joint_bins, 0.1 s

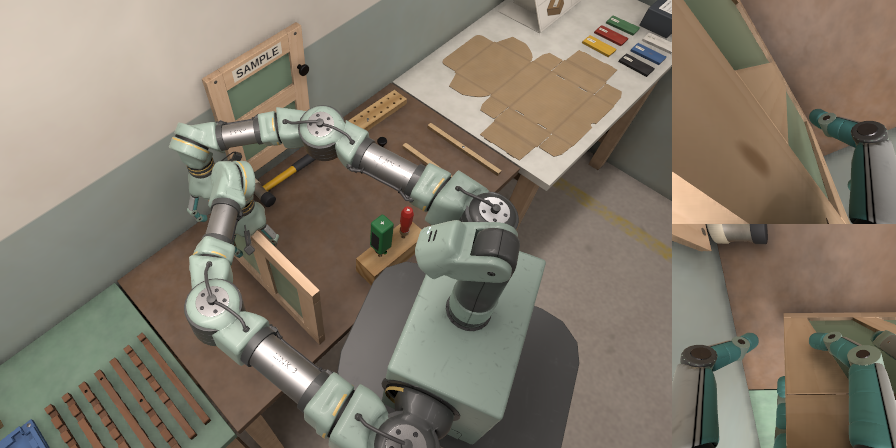R joints 98 13 -109 45 -102 100 51, 658 -155 199, 0 1 -100, -62 79 1, 66, tips 0 -41 147, 35 20 147, -36 21 147. L joints 93 -6 -92 64 -121 108 104, 525 -103 200, 0 0 -100, 37 93 0, 65, tips 0 41 146, 35 -20 146, -35 -21 147. Torso joints 396. Base. Camera 59 354 1233, 25 -48 -84, -91 -42 -3

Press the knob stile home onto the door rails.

126 124 127 118 129 130 121 118 128 128 128 128 128 128 128 128 128 128 126 127 121 129 127 124 118 128 128 128 128 128 128 128 128 128 128 128 128 128
